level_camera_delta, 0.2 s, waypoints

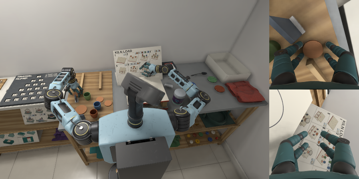R 84 745 950, -73 46 50, -41 -89 22, 32, tips 19 -24 131, 19 25 131, -19 24 131, -19 -24 131. L -458 895 821, 0 100 0, -93 0 36, 58, tips 18 37 131, 19 -37 131, -19 -37 131, -19 37 131. Base. Camera 918, 1 72 70, 100 -2 0

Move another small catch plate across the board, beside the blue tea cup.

R500500501500500500499t500500500i500500500m500500500r500500500 L499502500500500500499t500497500i500502500m500502500r500497500 B500500500
